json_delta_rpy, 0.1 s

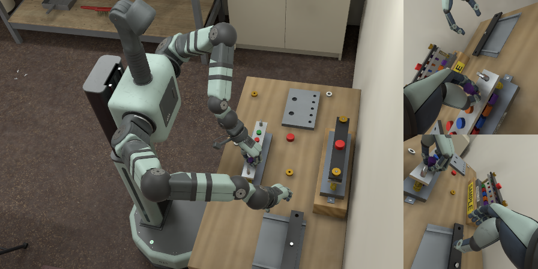R 557 -245 156, -1 0 -100, 50 87 0, 58, tips 13 4 105, 17 74 105, 3 75 106, -10 75 102. L 437 -77 113, -5 1 -100, -96 27 5, 7, tips 13 -30 104, 19 -48 105, 5 -50 104, -8 -36 47. Base. Camera 685 -955 1461, -27 56 -78, 95 28 -13

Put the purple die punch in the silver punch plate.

{"right": {"grip": 0.73}, "left": {"grip": 0.10, "ring": {"ring_x": 0.0, "ring_y": 0.5, "ring_z": 1.0}}}
